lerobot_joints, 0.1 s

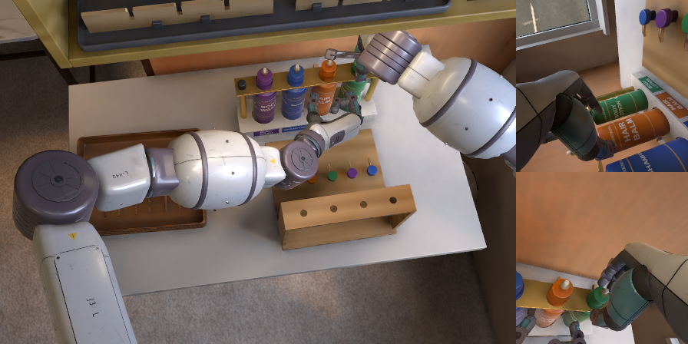R joints 92 44 -65 99 42 -87 67, 832 -228 228, 1 0 -100, 94 -34 1, 45, tips 21 26 153, 30 91 155, 6 91 154. L joints 113 21 -118 103 -13 -38 35, 784 -160 165, 93 -7 -37, 7 100 0, 36, tips 21 -19 154, 21 -97 155, 9 -54 92. Torso joints 481. Base. Camera 263 77 1195, 33 -4 -94, -13 -99 0
{"right_j1.pos": 91.7, "right_j2.pos": 43.9, "right_j3.pos": -65.3, "right_j4.pos": 98.6, "right_j5.pos": 41.6, "right_j6.pos": -87.2, "right_j7.pos": 67.4, "right_grip.pos": 37, "right_thumb_x.pos": 21.0, "right_thumb_y.pos": 25.6, "right_thumb_z.pos": 153.3, "right_index_x.pos": 29.6, "right_index_y.pos": 90.5, "right_index_z.pos": 154.8, "right_middle_x.pos": 5.9, "right_middle_y.pos": 90.7, "right_middle_z.pos": 154.3, "left_j1.pos": 112.8, "left_j2.pos": 21.2, "left_j3.pos": -117.6, "left_j4.pos": 103.3, "left_j5.pos": -12.7, "left_j6.pos": -38.4, "left_j7.pos": 35.4, "left_grip.pos": 30, "left_thumb_x.pos": 21.4, "left_thumb_y.pos": -18.9, "left_thumb_z.pos": 153.5, "left_index_x.pos": 21.4, "left_index_y.pos": -96.6, "left_index_z.pos": 155.0, "left_middle_x.pos": 8.8, "left_middle_y.pos": -54.5, "left_middle_z.pos": 92.5, "t1.pos": 481.4, "forward.pos": 0.0, "left.pos": 0.0, "turn_left.pos": 0.0}

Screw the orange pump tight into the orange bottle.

{"right_j1.pos": 93.3, "right_j2.pos": 44.3, "right_j3.pos": -64.1, "right_j4.pos": 99.0, "right_j5.pos": 43.9, "right_j6.pos": -87.4, "right_j7.pos": 63.8, "right_grip.pos": 38, "right_thumb_x.pos": 21.1, "right_thumb_y.pos": 25.6, "right_thumb_z.pos": 153.3, "right_index_x.pos": 29.6, "right_index_y.pos": 90.9, "right_index_z.pos": 154.7, "right_middle_x.pos": 5.9, "right_middle_y.pos": 91.3, "right_middle_z.pos": 154.4, "left_j1.pos": 113.0, "left_j2.pos": 21.4, "left_j3.pos": -117.7, "left_j4.pos": 103.3, "left_j5.pos": -12.2, "left_j6.pos": -38.5, "left_j7.pos": 34.9, "left_grip.pos": 30, "left_thumb_x.pos": 21.4, "left_thumb_y.pos": -18.6, "left_thumb_z.pos": 153.6, "left_index_x.pos": 20.7, "left_index_y.pos": -96.6, "left_index_z.pos": 154.1, "left_middle_x.pos": 8.8, "left_middle_y.pos": -54.5, "left_middle_z.pos": 92.6, "t1.pos": 481.2, "forward.pos": 0.0, "left.pos": -0.1, "turn_left.pos": 0.0}
